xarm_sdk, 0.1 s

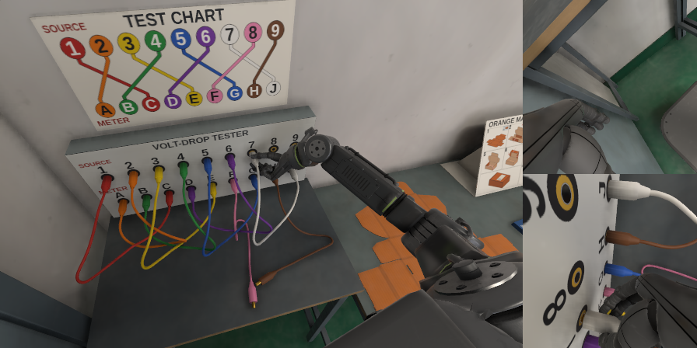R 596 -244 1081, 72 69 1, -7 9 -99, 15, tips 6 27 104, 21 56 106, 6 55 107, -8 36 47, -19 35 42. L 124 222 793, -34 7 -94, -94 4 34, 81, tips 13 10 103, 18 -89 104, 3 -90 105, -11 -90 102, -24 -88 86. Base. Head -26 47. Camera 124 -36 1574, 61 -30 -73, -43 -90 0
right.set_servo_cartesian([595.5, -243.9, 1081.2, -89.3, 6.7, -46.3])
right.set_gripper_position(163)
right.move_thumb(6.2, 27.2, 104.0)
right.move_index(20.9, 55.7, 106.2)
right.move_middle(5.7, 54.8, 106.9)
right.move_ring(-8.2, 36.1, 47.2)
right.move_little(-18.6, 35.0, 42.4)
left.set_servo_cartesian([123.9, 222.0, 792.6, 159.9, 2.7, -93.4])
left.set_gripper_position(850)
left.move_thumb(12.8, 10.4, 103.3)
left.move_index(17.7, -89.2, 104.2)
left.move_middle(3.4, -89.6, 105.3)
left.move_ring(-10.5, -90.1, 102.1)
left.move_little(-23.7, -88.0, 85.7)
base.move(0.0, 0.0, 0.0)
head.move(-25.7, 47.0)

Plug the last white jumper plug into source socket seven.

right.set_servo_cartesian([580.9, -241.6, 1080.4, -89.3, 6.7, -46.2])
right.set_gripper_position(216)
right.move_thumb(6.7, 23.2, 104.0)
right.move_index(20.9, 59.2, 105.7)
right.move_middle(5.7, 58.4, 106.4)
right.move_ring(-8.2, 36.2, 47.2)
right.move_little(-18.5, 35.1, 42.3)
left.set_servo_cartesian([123.4, 222.2, 792.6, 159.9, 2.8, -93.4])
